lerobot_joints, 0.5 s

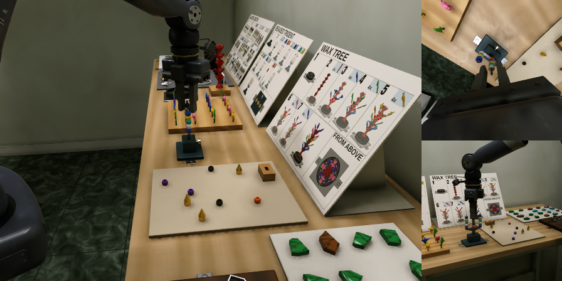R joints -7 43 73 0 64 -16, 571 64 131, 0 0 -100, 39 -92 0, 24. Torso joints 546. Base. Camera 102 -608 420, 57 70 -43, 77 -63 -1
{"j1.pos": -7.1, "j2.pos": 42.9, "j3.pos": 72.9, "j4.pos": 0.0, "j5.pos": 64.4, "j6.pos": -16.0, "grip.pos": 22, "t1.pos": 546.3, "forward.pos": 0.0, "left.pos": 0.0, "turn_left.pos": 0.0}

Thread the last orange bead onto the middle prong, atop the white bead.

{"j1.pos": -4.1, "j2.pos": 39.4, "j3.pos": 72.3, "j4.pos": 0.0, "j5.pos": 68.5, "j6.pos": -19.0, "grip.pos": 22, "t1.pos": 546.2, "forward.pos": 0.2, "left.pos": 0.0, "turn_left.pos": 0.0}
